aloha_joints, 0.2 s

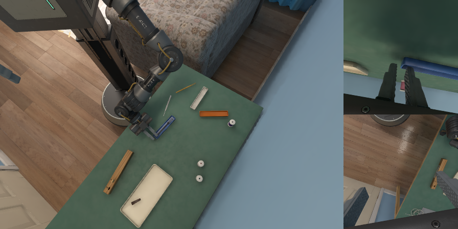R joints 150 -9 -132 95 -28 54 -157, 457 22 1299, 0 0 -100, 0 100 0, 110. L joints 36 42 -75 95 -25 -87 138, 517 391 826, 50 57 -65, -75 66 0, 14. Torso joints 852. Camera 703 551 1671, -34 -7 -94, -1 100 -7
[0.632, 0.741, -1.309, 1.665, -0.443, -1.527, 2.406, 0.13, 2.619, -0.162, -2.302, 1.666, -0.495, 0.943, -2.739, 1.00, 0.852]

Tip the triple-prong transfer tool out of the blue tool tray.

[0.636, 0.740, -1.323, 1.655, -0.437, -1.513, 2.409, 0.13, 2.618, -0.162, -2.304, 1.665, -0.495, 0.944, -2.740, 1.00, 0.852]
